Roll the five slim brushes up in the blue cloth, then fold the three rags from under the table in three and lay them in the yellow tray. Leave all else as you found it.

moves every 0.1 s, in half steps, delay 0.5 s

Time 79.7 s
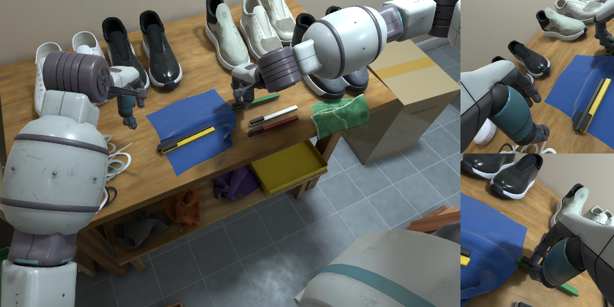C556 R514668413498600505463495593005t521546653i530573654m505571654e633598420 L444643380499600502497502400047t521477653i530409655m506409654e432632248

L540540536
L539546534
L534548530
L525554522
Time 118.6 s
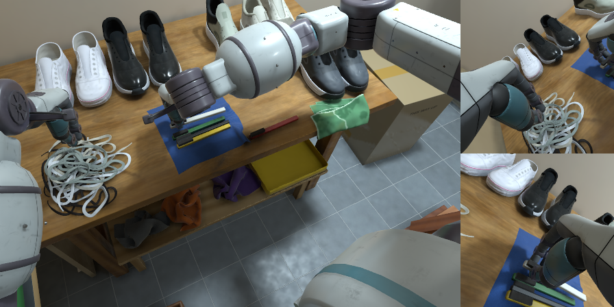C556 R467664390500600506461495592006t521545653i530571654m506572654e581600412 L414634353500600499519500402000t521449653i530434655m506434654e430624224

hold
hold
R499508498499498498500
R501518498501498498500
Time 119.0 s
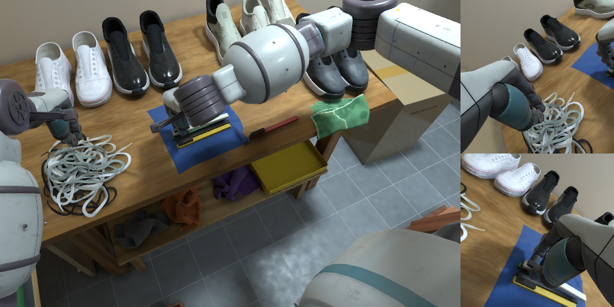C556 R469663384498600505459494591006t521545653i530571654m506572654e582601412 L414634353500600499519500402000t521449653i530434655m506434654e430624224

R503522497501498498500
R503520497501500498500
R501512498501500498500
hold
hold
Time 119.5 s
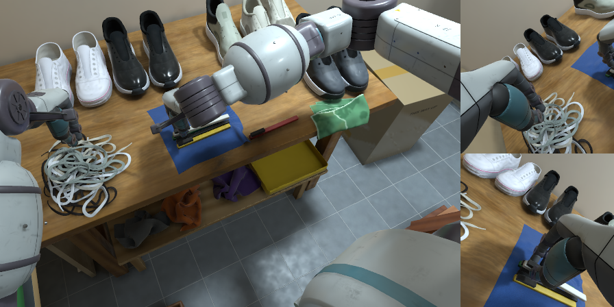C556 R470664383499600505458495591006t521545653i530571654m506572654e582602412 L414634353500600499519500402000t521449653i530434655m506434654e430624224

hold
Rt500507498i500496499m500497499
Rt500501500i500499500m500499500
Rt500499500i500501500m500501500
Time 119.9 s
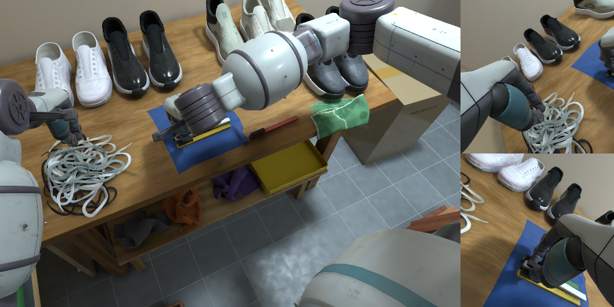C556 R470668382501600506457495590006t521545653i530571654m506572654e581603411 L414634353500600499519499402000t521449653i530434655m506434654e430624224

hold
Rt500500499i500501500m500501500
Rt500499500i500501500m500502500
Rt500495500i500505500m500505500
Rt500493500i500506500m500505500 Li500502499
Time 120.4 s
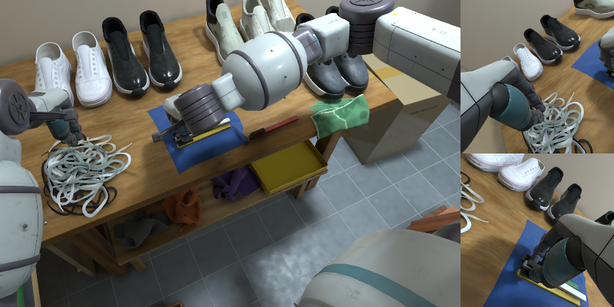C556 R470668382501600506458495590008t521544654i530572655m506572655e581603411 L414634353500600499519500402000t521449653i530434655m506434654e430624224

Rt500495500
Ri500501500
hold
hold
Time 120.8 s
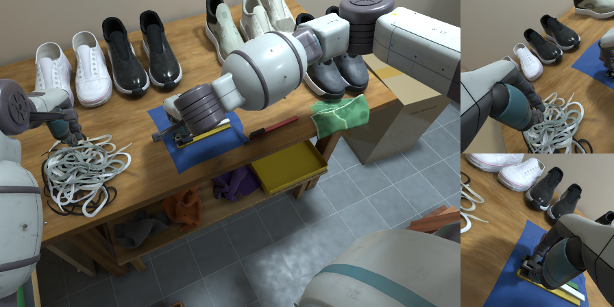C556 R470668382501600506458495590010t521543653i530574655m506574655e581603411 L414634353500600499519500402000t521449653i530434655m506434654e430624224

hold
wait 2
Li499503499
hold
hold
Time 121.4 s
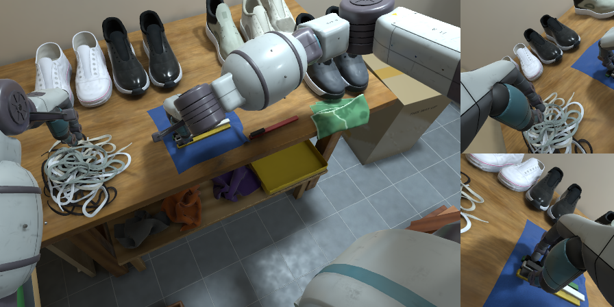C556 R470668382501600506458495590021t521537653i530578655m506579655e581603411 L414634353500600499519500402000t521449653i530434655m506434654e430624224

R501484502
R505468503e504480507
R528468504e524478516
R554480507e546484522
R569492508498502501500e561496522
R570496512e565498520 Li500503499
R572500510500502500500e566498520
R572500510500502500500e568498517
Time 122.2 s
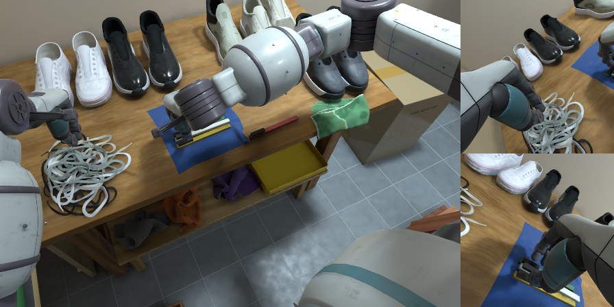C556 R471663383500600506458495590021t521537653i530578655m506579655e582601412 L414634353500600499519500402000t521449653i530434655m506434654e430624224

R572500510e569498515
R572502510e569498513
R572500510498502501500e570496510
R572500510e571496508
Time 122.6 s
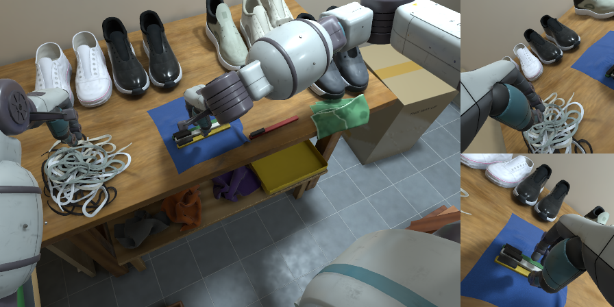C556 R487662385499600506458494591021t521537653i530578655m506579655e597599417 L414634353500600500519500402000t521449653i530434655m506434654e430625224

R570500510e573494507
R570502510500502500500e573492505
R566510510
R559520508
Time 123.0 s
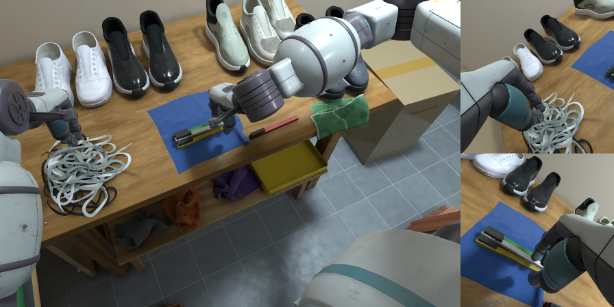C556 R503662386499600505459495591021t521537653i530578655m506579655e612599420 L414634353500600500519500402000t521449653i530434655m506434654e430625224

R535528504
R511530503
R500522500
R498508501
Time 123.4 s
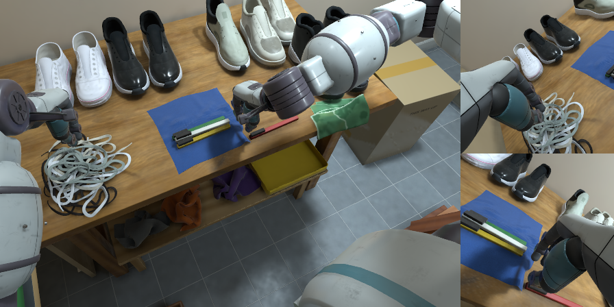C556 R516662388498600505460494592021t521537653i530578655m506579655e624598420 L414634353500600500519500402000t521449653i530434655m506434654e430625224

hold
hold
R503502497500498500500
R505504494500494500500
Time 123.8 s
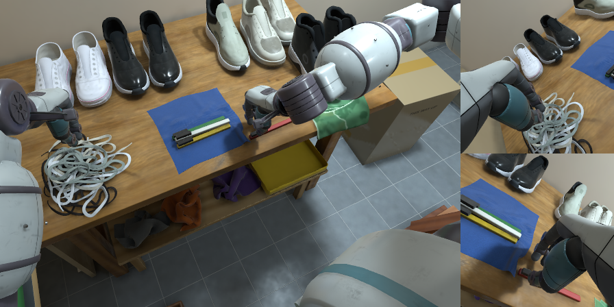C556 R522668389498600505461495592021t521537653i530578655m506579655e632601419 L414634353500600499519500402000t521449653i530434655m506434654e430625224

R507504494500492500500
R507504494500492500500
hold
hold
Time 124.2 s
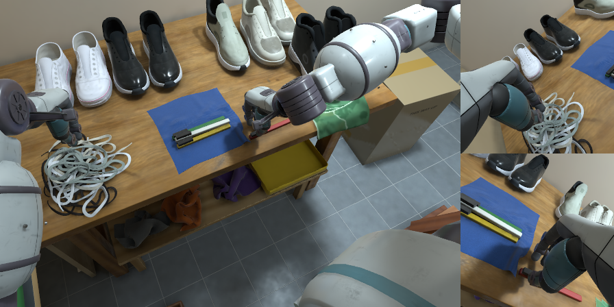C556 R522668389498600505460494592021t521537653i530578655m506579655e632601419 L414634353500600499519500402000t521449653i530434655m506434654e430625224

hold
R500506500
R500512500e501498502
R500514500
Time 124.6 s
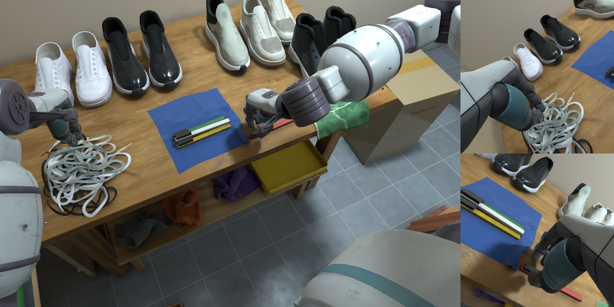C556 R523669387498600505456494590021t521537653i530578655m506579655e635601419 L414634353500600499519500402000t521449653i530434655m506434654e430625224

R500512500
hold
R500504500
hold
hold
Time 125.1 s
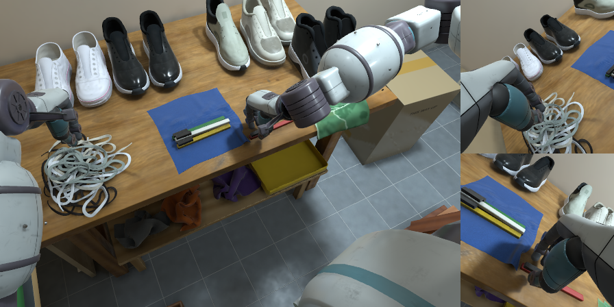C556 R523670387498600505456495589021t521537653i530578655m506579655e635601419 L414634353500600499519500402000t521449653i530434655m506434654e430625224

Rt500503500i500499500m500498500
Rt500506500i500495500m500494500
hold
Rt500505500i500495500m500494500
Rt500505500i500495500m500494500
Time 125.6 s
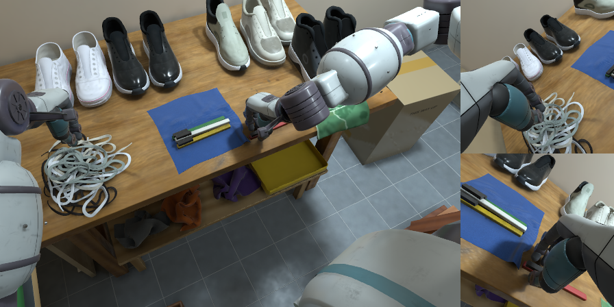C556 R523672387498600505456494589021t521537653i530578655m506579655e634602419 L414634353500600499519500402000t521449653i530434655m506434654e430625224

Rt500505500i500495500m500497500
Rt500501499i500499499
Rt501507497i499497498m500497498
Rt501512496i499494497m501495497
R500500500t502516495i499491497m501495497
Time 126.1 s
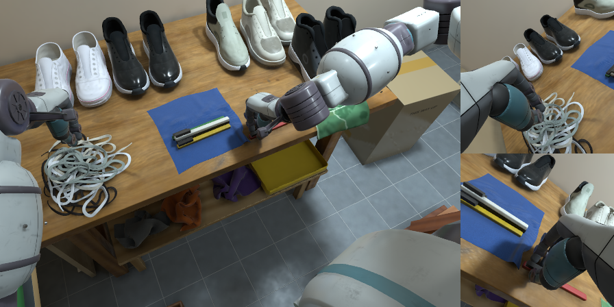C556 R523672387498600505456494590009t521543654i530573655m506572655e634602419 L414634353500600499519500402000t521449653i530434655m506434654e430625224

hold
Rt501514496
hold
hold
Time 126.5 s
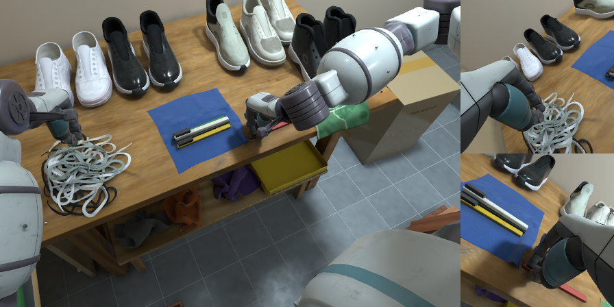C556 R523672387498600505456495589008t521543653i530572654m505571655e634602419 L414634353500600499519500402000t521449653i530434655m506434654e430625224

hold
hold
R500494500
R500488500
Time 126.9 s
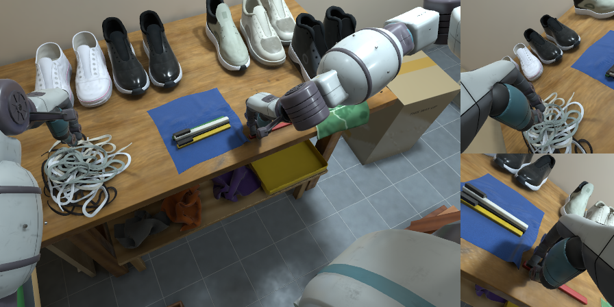C556 R523672387498600505456495590006t522545653i529571654m506571654e634602419 L414634353500600499519500402000t521449653i530434655m506434654e430625224

R500484500 Lt500498499
R500484500
R500476500
R498468499
R487456500e490476507
R477452499e476470509
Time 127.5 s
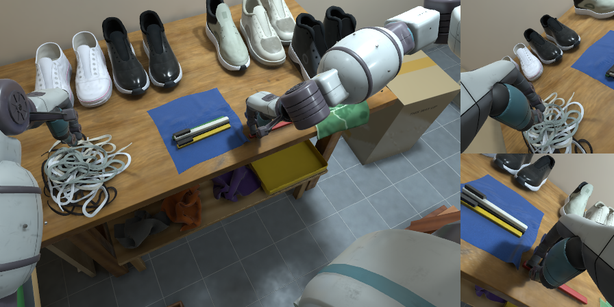C556 R523670387498600505456494590006t521545653i529571654m506571654e634601419 L414634353500600499519500402000t521449653i530434655m506434654e430625224

R458466498e456482507
R441486499e443496505
R435498499e438502502
R435500499e439504499
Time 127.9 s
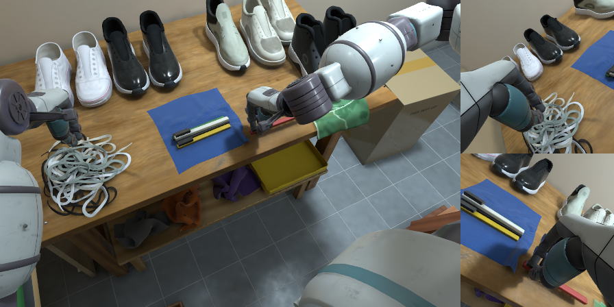C556 R523664387498600505456494590006t521545653i529571654m506571654e634598420 L414634353500600499519500402000t521449652i530434655m506434654e430625224

R434500497501500502500e438506496
R434500497e440504495
R434500497e444502496
R435500499
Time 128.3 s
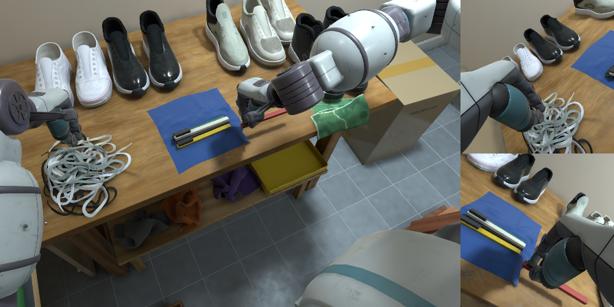C556 R513659387498600505456495589006t521545653i529571654m506571654e622596421 L414634353500600499519499402000t521449652i530434655m506434654e430625224

R434500497
R434500497499498502500
R434500497e446502487
R435500499e446498487
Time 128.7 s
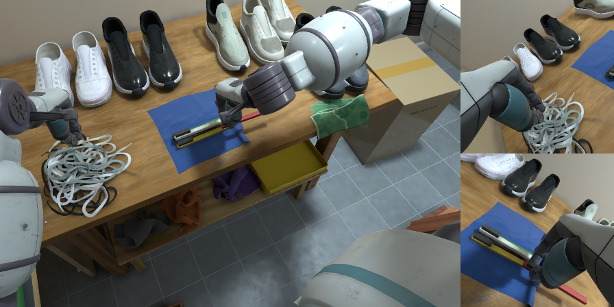C556 R501659387498600505456495589006t521545653i529571654m506571654e612597420 L414634353500600499519499402000t521449652i530434655m506434654e430625224

R435498499e445498485
R439500497e449502484
R451500496e461504487
R466500498e472502490
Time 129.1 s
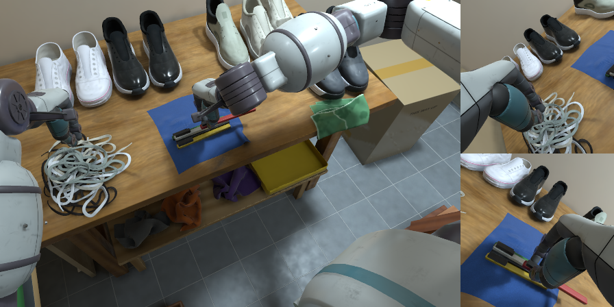C556 R487659387497600504455495589006t521545653i529571654m506571654e600598418 L414634353500600499519499402000t521449652i530434655m506434654e430625224

R484500501e486500496 Li500503499
Re496498499 Lt501497499
R500500500t500513495i500491497m500495498
R500498500
